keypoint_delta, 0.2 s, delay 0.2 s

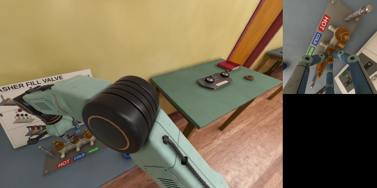R -340 488 233, 0 100 -1, -43 1 90, 15, tips 0 -14 147, 14 7 146, -14 8 146. Base. Camera 1516, 0 67 75, 100 0 0

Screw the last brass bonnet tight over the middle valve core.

R500500501475500514522500488t500511495i485495492m513492492 B500500500
